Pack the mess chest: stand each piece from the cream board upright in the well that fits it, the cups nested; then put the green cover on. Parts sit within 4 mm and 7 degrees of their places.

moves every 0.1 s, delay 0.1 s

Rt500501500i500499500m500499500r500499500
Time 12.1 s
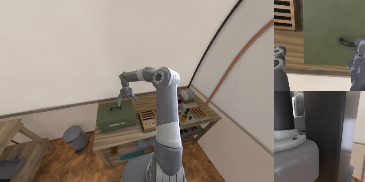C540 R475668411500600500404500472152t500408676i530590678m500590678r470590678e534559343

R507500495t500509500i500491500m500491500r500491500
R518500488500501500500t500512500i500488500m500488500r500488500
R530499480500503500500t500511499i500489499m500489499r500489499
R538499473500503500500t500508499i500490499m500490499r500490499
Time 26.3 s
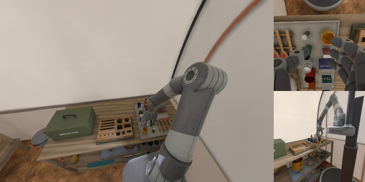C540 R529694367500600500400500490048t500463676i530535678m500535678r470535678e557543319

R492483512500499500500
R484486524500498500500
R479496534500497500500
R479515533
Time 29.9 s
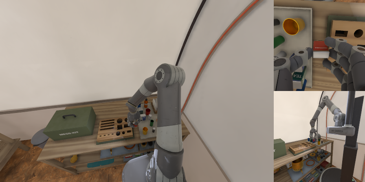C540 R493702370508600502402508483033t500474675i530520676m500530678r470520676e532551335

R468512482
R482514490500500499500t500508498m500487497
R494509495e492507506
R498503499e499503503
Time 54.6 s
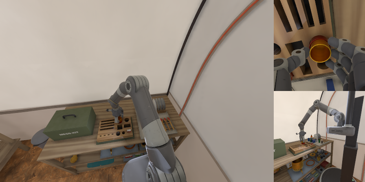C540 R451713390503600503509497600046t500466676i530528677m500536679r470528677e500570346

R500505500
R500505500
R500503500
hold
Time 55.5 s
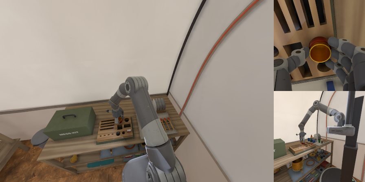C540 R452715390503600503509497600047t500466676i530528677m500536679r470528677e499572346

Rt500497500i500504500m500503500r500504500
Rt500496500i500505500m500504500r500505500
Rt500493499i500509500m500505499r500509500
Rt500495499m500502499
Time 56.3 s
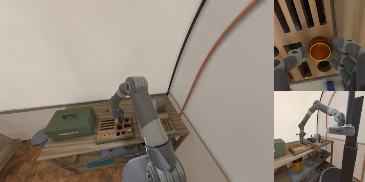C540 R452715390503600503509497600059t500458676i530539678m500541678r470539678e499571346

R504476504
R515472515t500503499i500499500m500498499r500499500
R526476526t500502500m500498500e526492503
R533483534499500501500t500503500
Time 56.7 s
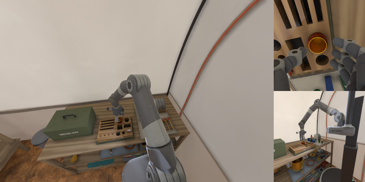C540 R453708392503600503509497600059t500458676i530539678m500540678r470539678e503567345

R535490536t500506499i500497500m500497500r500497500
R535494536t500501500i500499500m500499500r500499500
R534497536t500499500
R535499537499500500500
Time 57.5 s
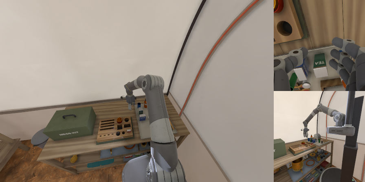C540 R484701425501600501509499600053t500461675i530537678m500537678r470537678e522575354

R535506537e516527514
R534510535500500500500
R531513532
R521516523
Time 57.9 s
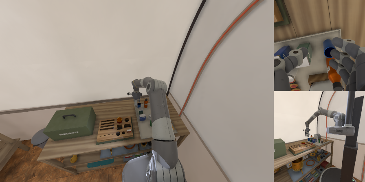C540 R500704441500600500509500600054t500461675i530537678m500537678r470537678e529587360

R511517513500500500500
R505510505
R501503501501500500500
hold
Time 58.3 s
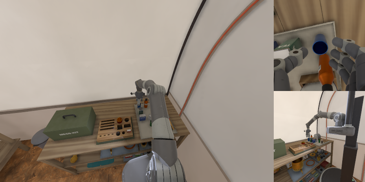C540 R506710448500600499509501600054t500461675i530537678m500537678r470537678e530597363

hold
R500507500
R500514500
R500517499
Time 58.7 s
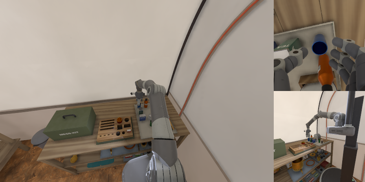C540 R506711448500600500509500600054t500461675i530537678m500537678r470537678e530597364

R500514500t500503500i500497500m500496500r500497500
R500508500t500511500i500489500m500488500r500489500
R500504500t500501500i500500501m500499500r500500501
Rt500504500i500499500m500499500r500499500
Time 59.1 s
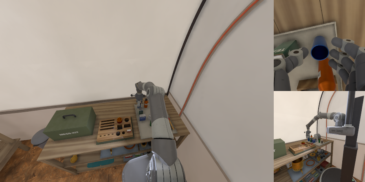C540 R506717448500600500509500600047t500464675i530534678m500533678r470534678e530601365

Rt500506498i500498499m500497499r500498499
Rt500509498i500494499m500494499r500494499
Rm500495499
Rt500506499m500494499
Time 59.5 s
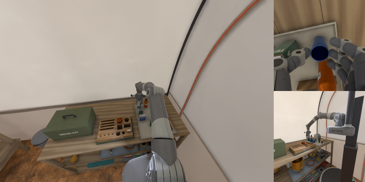C540 R506718448500600500509500600041t500468675i530531677m500532678r470531677e530601365

Rt500506499i500498500m500493499r500498500
R500498499i500498500m500492499r500498500
R499487499t500506499
R498474499m500491498
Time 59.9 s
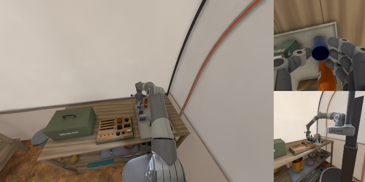C540 R506717448500600500509500600040t500470675i530527677m500533679r470527677e530600364

R494462495t500506499i500499500m500490498r500499500
R489456489500500499500i500499500r500499500
R482457482500500498500
R475464475499501498500e492465484
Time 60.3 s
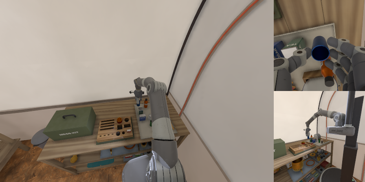C540 R502700445501600501509499600039t500470675i530526677m500533679r470526677e529589361

R469473470499500498500
R467480468499500497500
R464486466499500497500
R463491465499500497500
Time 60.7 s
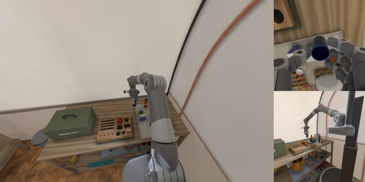C540 R491690433504600501509499600039t500470675i530525677m500533679r470525677e524573353

R464496464499500497500
R464499464499500497500
R464500465499500497500
R463501465499500497500e480493491
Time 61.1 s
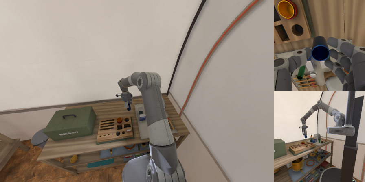C540 R473687415509600500509499600039t500470675i530525677m500533679r470525677e515565347

R463503464499500497500
R464506464499500498500
R464510466499500498500
R467513469499500498500
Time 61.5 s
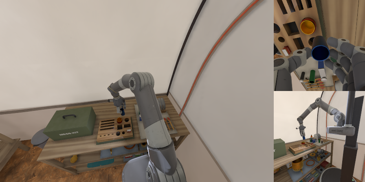C540 R457690399513599499509500600039t500470675i530525677m500533679r470525677e505563343

R478516478499500498500
R489515488
R496510495500500500500
R498504499
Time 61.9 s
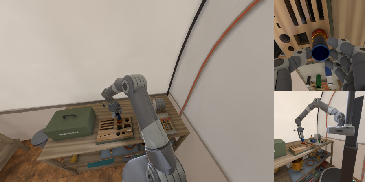C540 R449695391516599498509500600039t500470675i530525677m500533679r470525677e497566341

hold
hold
hold
R501499499
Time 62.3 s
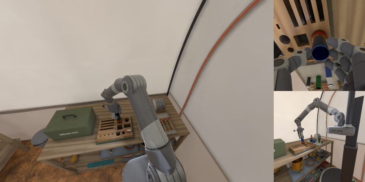C540 R448697391516599499509500600039t500470675i530525677m500533679r470525677e496566341

R501500498502500499500
R501501498503500498500
R500502499502500498500
R500504500
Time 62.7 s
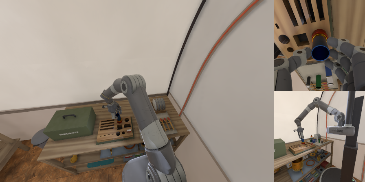C540 R449697390517599501509497600039t500470675i530525677m500533679r470525677e495566341

R500506500
R500506500
R501505500500499501500
R503505500500499503500
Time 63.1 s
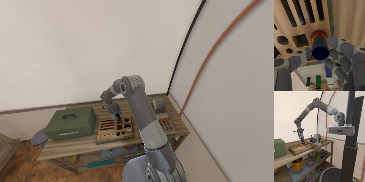C540 R449699390518598501509497600039t500470675i530525677m500533679r470525677e494567341

R504504499500500505500
R505503499501501506500
R504503500501500507500
R504504500500500506500
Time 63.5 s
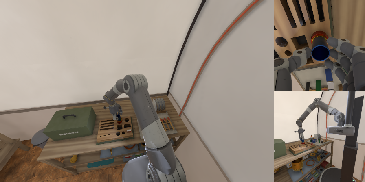C540 R450701390510599502509497600039t500470675i530525677m500533679r470525677e498566342

R504504499500500505500
R503505500
R501505499500500502500i500499500m500489497r500499500
R500505500
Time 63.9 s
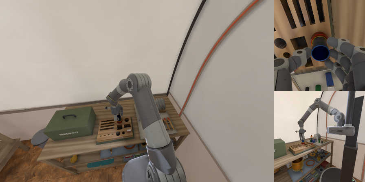C540 R451703390505600502509497600039t500470675i530525677m500533679r470525677e502565343

R501505500
R501505500e503504503
R500505500501500501500
R501505500
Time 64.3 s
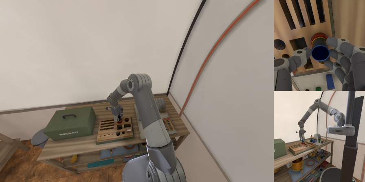C540 R452706390503600502509497600039t500470675i530524677m500532678r470524677e503566344

R501505499
R500506499
R500506500
R500506500
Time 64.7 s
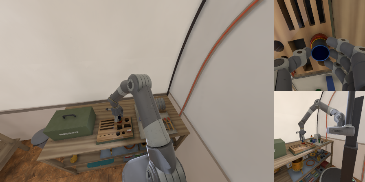C540 R452708390503600503509497600039t500470675i530524677m500532678r470524677e503567345

R500505500
R500505500
R500505500
R500505500
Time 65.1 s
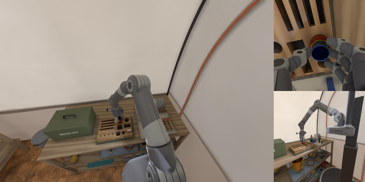C540 R452711390503600503509497600039t500470675i530524677m500532678r470524677e502569346

R500505500
R500505500
hold
hold
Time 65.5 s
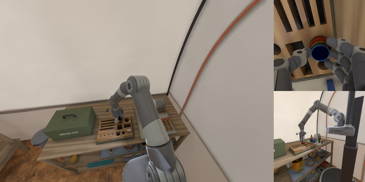C540 R452713390503600503509497600039t500470675i530524677m500532678r470524677e501570346

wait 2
Rt500505499m500492498
Rt500501500m500498500
Rt500499500i500501500m500501500r500501500
R500500500t500498500i500503500m500502500r500503500
Rt500496500i500504500m500503500r500504500
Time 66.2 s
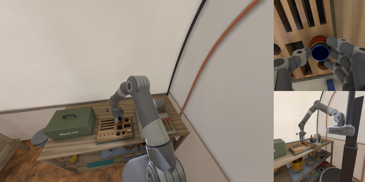C540 R452713390503600503509497600041t500469676i530524677m500534679r470524677e501570346

Rt500495500i500506500m500504500r500506500
Rt500494500i500508501r500508501
Ri500507501m500501500r500507501
Ri500505501r500505501
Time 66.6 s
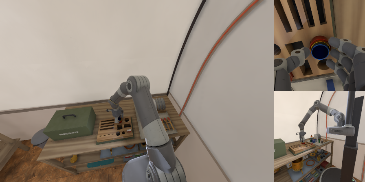C540 R451713390503600503509497600050t500464676i530531677m500537679r470531677e501570346

Ri500503500m500499499r500503500
R501497500i500502500r500502500
R504485500
R511475499i500499500r500500501
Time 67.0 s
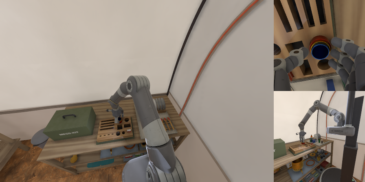C540 R452712390503600503509497600051t500462676i530536678m500536678r470536678e501570346

R528474498499499501500t500503500i500498500m500498500r500498500
R544479497t500500501i500501500m500501500r500499500
R553486497499498500500t500504499i500499500m500498500r500498499
R555492497499498500500t500501500i500500501m500501500r500499500e536484493
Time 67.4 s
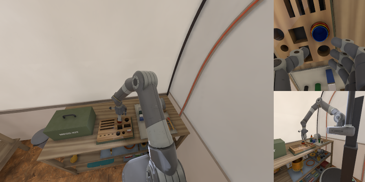C540 R463702389502600503508497600050t500463676i530535678m500536678r470535678e511560342

R555496497i500499500m500498500e536487494
R555497497499499500500
R555498496499498500500
R555500496499498500500
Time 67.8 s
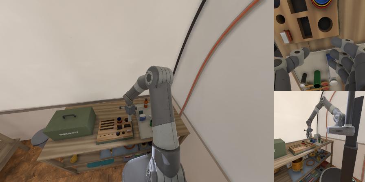C540 R487700388501600502506498600048t500464676i530535678m500535678r470534678e526554338

R555501497499498500500
R556502497499499500500
R555503497499499500500
R555506496499499500500e534502495
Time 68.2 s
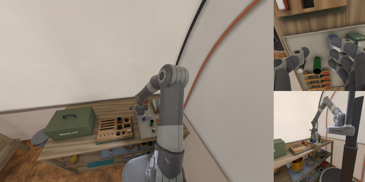C540 R511700387500600501503499600047t500464676i530534678m500534678r470534678e539551335

R553510497500498500500
R549514497
R534516498499499500500
R519516499
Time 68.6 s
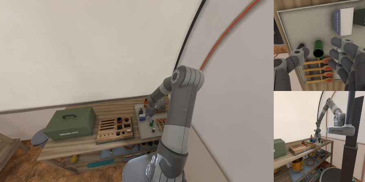C540 R532703386500600501500499600047t500464676i530534678m500534678r470534678e553553334

R508510500
hold
hold
hold
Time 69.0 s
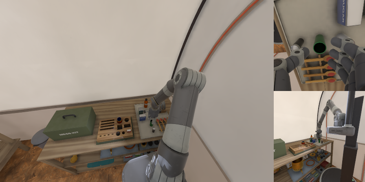C540 R540709385500600500500500600047t500464676i530534678m500534678r470534678e556556336

R500508501
R500515501
R499517501501500500500
R499514500t500504500i500496500m500496500r500496500
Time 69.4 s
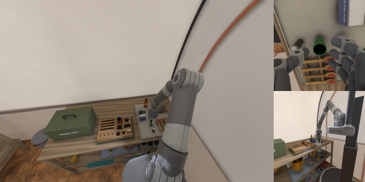C540 R540712386500600500500500600047t500464676i530534678m500534678r470534678e556558338

R500509499t500512500i500488500m500489500r500488500
R500504500t500511500m500489500
Rt500503500i500499500m500499500r500498500
R500500500t500504498i500500499m500498499r500500499
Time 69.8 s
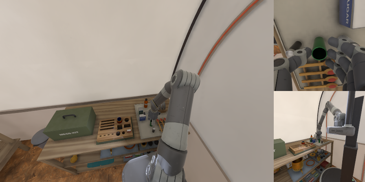C540 R540716386500600500500500600035t500470676i530528678m500528678r470527678e555560340

Rt500507497i500500499m500496498r500499499
Ri500498499
Rt500507498i500497499m500493498r500497499
hold
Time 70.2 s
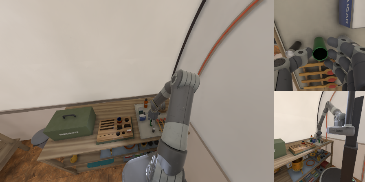C540 R540716386500600501500499600033t500473675i530525677m500529678r470524677e555560340

R500498500i500498500
R499487500t500505499
R498474500m500492498
R493462500r500499500
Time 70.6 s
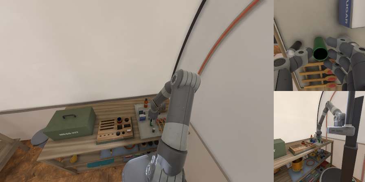C540 R539714386500600501500499600032t500474675i530523677m500529678r470523677e555559339

R486456501500500499500
R475458502
R466463502499500498500e482483484
R459471503499500498500
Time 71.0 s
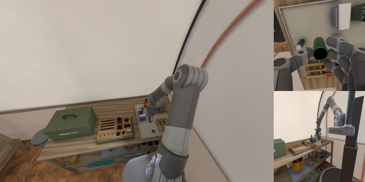C540 R533697386501600501500499600032t500474675i530523677m500529678r470522677e551548329

R455478504499500498500
R451484503499500498500
R449489503500500498500
R449494503500500497500
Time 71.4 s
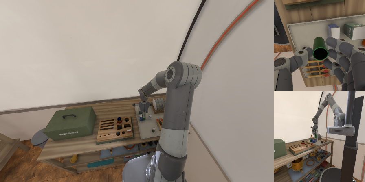C540 R514686387504600500500500600032t500474675i530523677m500529678r470522677e541544327

R449496504
R449499504500500498500e475509513
R449500503500500498500e474511514
R449502503500499498500e472513513
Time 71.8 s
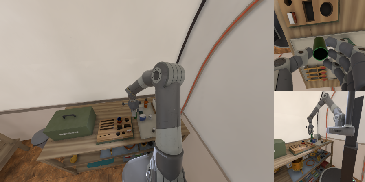C540 R492684389508600500500500600032t500474675i530523677m500529678r470522677e528547331

R449502504501499498500e470515512
R449503504501500498500e469517512
R449505503500500498500e467519513
R450510503500500498500e466522513
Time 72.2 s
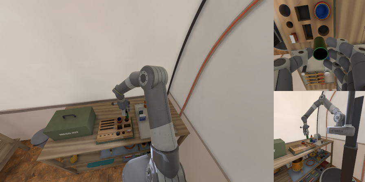C540 R469685390512599500500500600032t500474675i530523677m500529678r470522677e515553336

R454513503501500498500e468524512
R469515502e476520509
R484514501
R494509501
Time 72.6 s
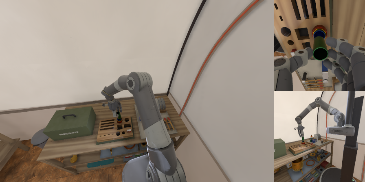C540 R450690391516599500500500600032t500474675i530523677m500529678r470522677e502563341

R498504500500500500500
hold
hold
Ri500499500m500491498
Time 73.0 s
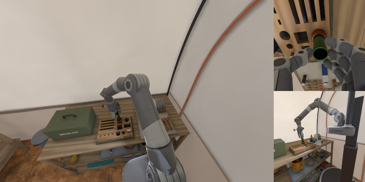C540 R448693391516599500500500600032t500474675i530523677m500529678r470522677e500565342

hold
hold
R501501498501500499500
R501502497503500498500
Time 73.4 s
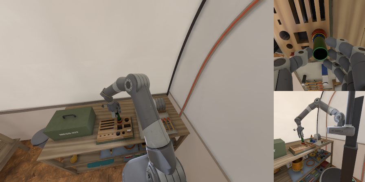C540 R448693391515599500500499600032t500473675i530522677m500529678r470522677e500565342

R501503497
R501504499
R500506501
R500506500
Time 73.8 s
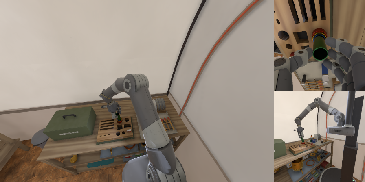C540 R449694390517598503500497600032t500473675i530522677m500529678r470522677e499565341

R501505500500499502500
R503504500500499504500
R505503500500500506500
R506503500500500506500
